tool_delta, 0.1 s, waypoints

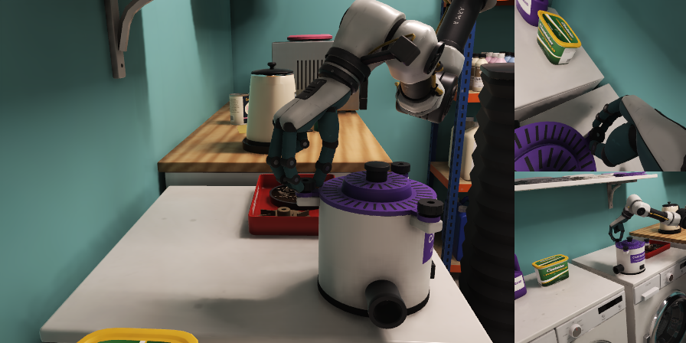R 63 187 592, 0 100 -1, -93 0 -36, 19, tips 15 30 124, 24 64 125, 6 65 125, -10 42 56, -22 41 51. Base. Camera 354, -1 28 96, 100 3 0

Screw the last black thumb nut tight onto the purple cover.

R500500500500499552485t504528489i498487496m500487495r500500500l500500500 B501500500
